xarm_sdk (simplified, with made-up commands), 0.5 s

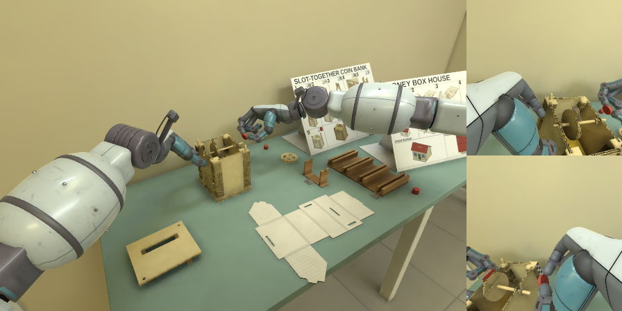R 918 -38 135, -15 80 -59, 96 25 10, 7, tips 24 37 133, 27 75 135, 8 55 84. L 868 141 134, 9 -70 -71, -99 -13 0, 29, tips 21 -24 153, 22 -92 155, 9 -54 93. Base. Camera 209 265 517, 81 -30 -51, -37 -93 -6
right.set_servo_cartesian([917.6, -37.8, 134.6, 169.9, -53.5, 112.9])
right.set_gripper_position(52)
right.move_thumb(23.8, 37.0, 133.2)
right.move_index(26.6, 74.7, 135.3)
right.move_middle(8.5, 54.7, 84.3)
left.set_servo_cartesian([868.4, 140.8, 133.7, -179.9, -45.0, -82.5])
left.set_gripper_position(207)
left.move_thumb(21.0, -23.8, 153.2)
left.move_index(21.7, -92.1, 154.7)
left.move_middle(8.7, -54.4, 92.6)
base.move(0.0, 0.0, 0.0)

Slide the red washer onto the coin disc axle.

right.set_servo_cartesian([893.6, -30.7, 125.2, 179.5, -65.2, 98.6])
right.set_gripper_position(25)
right.move_thumb(24.0, 39.9, 132.2)
right.move_index(26.7, 72.5, 134.3)
right.move_middle(8.5, 55.1, 84.5)
left.set_servo_cartesian([868.6, 140.7, 133.7, -179.9, -45.0, -82.5])
left.set_gripper_position(208)
left.move_thumb(21.1, -23.6, 153.2)
left.move_index(21.1, -91.6, 154.7)
left.move_middle(8.6, -54.1, 91.9)
